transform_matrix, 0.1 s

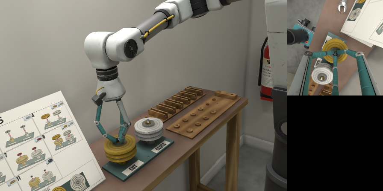R 424 223 92, 0 0 -100, 100 3 0, 10, tips 0 -11 197, 11 6 198, -9 6 197. Base. Camera -158 565 515, 72 -57 -39, -65 -75 -10
matrix: -0.032 0.999 -0.005 0.424 0.999 0.032 -0.003 0.223 -0.003 -0.005 -1.000 0.092; gripper: 0.010; thumb: 0.000 -0.011 0.197; index: 0.011 0.006 0.198; middle: -0.009 0.006 0.197
base: 0.000 0.000 0.000

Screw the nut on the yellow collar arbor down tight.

matrix: 0.003 1.000 -0.006 0.425 1.000 -0.003 -0.002 0.223 -0.002 -0.006 -1.000 0.092; gripper: 0.062; thumb: 0.002 0.024 0.180; index: -0.044 -0.009 0.164; middle: 0.029 -0.031 0.167
